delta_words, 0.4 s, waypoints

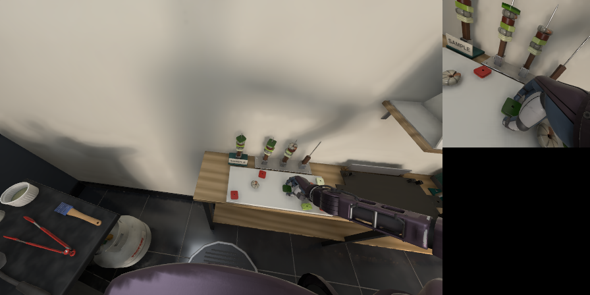R 289 624 264, -33 94 8, 19 -2 98, 23, tips 13 14 105, 13 62 105, 5 37 62, -8 34 55, -18 33 50. Base. Head 8 52. Camera 649, 0 79 62, 100 0 0

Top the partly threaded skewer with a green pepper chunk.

R down 1 away 1 tipaway 0 close 18t500504500i500492500m500500500l500500500 B500500500
